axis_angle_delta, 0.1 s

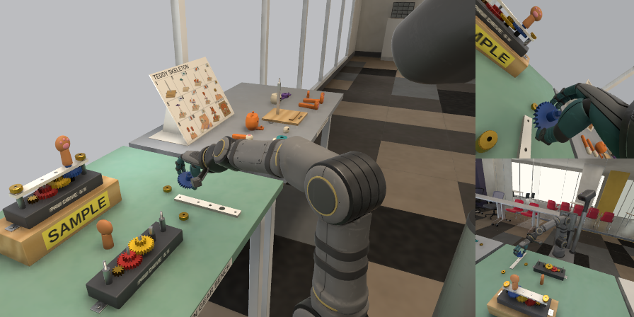R 489 -240 99, 35 -20 -91, 84 -35 41, 50, tips 13 6 104, 20 68 105, 5 69 105. Base. Camera 39 429 548, 37 -82 -44, -91 -41 0

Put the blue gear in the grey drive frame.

position: -0.7 7.7 2.3; rotation: 0.85 0.34 -0.40 6.6; gripper: 3.5; thumb: 0.1 1.6 -0.1; index: -0.1 -0.8 -0.1; middle: 0.0 -0.7 -0.2
